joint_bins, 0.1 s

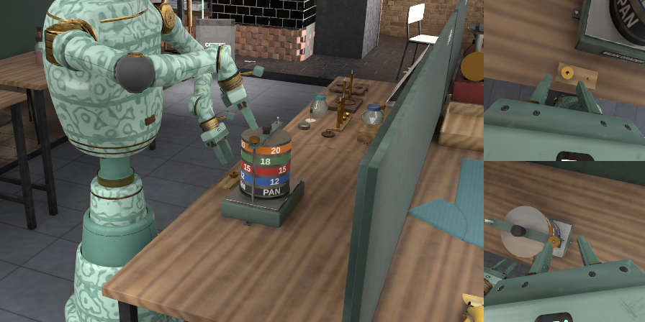R joints 90 27 -92 104 89 -83 -103, 509 -35 336, 40 23 -89, 48 -88 -1, 48. L joints 12 57 -66 124 20 -76 -82, 304 250 76, 49 0 -87, -1 -100 -1, 49. Torso joints 430. Base. Camera 1080 -1500 888, -35 85 -39, 92 39 2

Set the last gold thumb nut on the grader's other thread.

128 129 128 128 129 128 128 111 129 124 127 122 126 132 127 113 128 128 128 128
